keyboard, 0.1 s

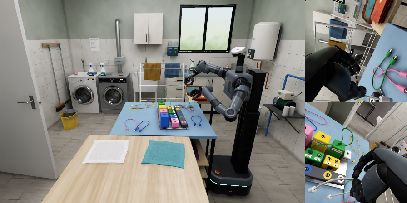R 353 450 1712, -1 100 -1, -96 -1 27, 0, tips 18 36 108, 24 51 110, 6 45 63, -14 43 56. L 415 583 1736, -61 76 24, -5 26 -96, 37, tips 17 -20 124, 26 -73 125, 6 -73 125, -15 -73 121. Base. Camera 736, 0 34 94, 100 0 0

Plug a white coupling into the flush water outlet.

L> x1
